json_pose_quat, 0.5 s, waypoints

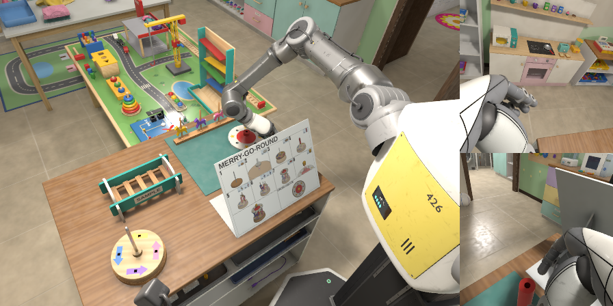R 223 -616 138, -25 -35 -90, -80 60 -1, 28, tips 15 20 122, 16 81 124, 7 47 80, -11 44 71. L 657 137 559, 13 -73 -67, -86 -42 30, 104, tips 9 10 133, 25 -112 135, 7 -113 135, -11 -113 131. Base. Camera 540 265 1009, -13 -67 -73, -99 16 3
{"right": {"position": [0.223, -0.616, 0.138], "rotation": [0.196, 0.434, -0.874, 0.101], "gripper": 0.028, "thumb": [0.015, 0.020, 0.122], "index": [0.016, 0.081, 0.124], "middle": [0.007, 0.047, 0.080], "ring": [-0.011, 0.044, 0.071]}, "left": {"position": [0.657, 0.137, 0.559], "rotation": [0.319, 0.805, -0.433, 0.250], "gripper": 0.104, "thumb": [0.009, 0.010, 0.133], "index": [0.025, -0.112, 0.135], "middle": [0.007, -0.113, 0.135], "ring": [-0.011, -0.113, 0.131]}, "base": [0.000, 0.000, 0.000]}

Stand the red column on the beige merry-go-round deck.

{"right": {"position": [0.211, -0.608, 0.122], "rotation": [0.196, 0.424, -0.880, 0.092], "ring": [-0.011, 0.044, 0.070]}, "left": {"position": [0.658, 0.137, 0.559]}}
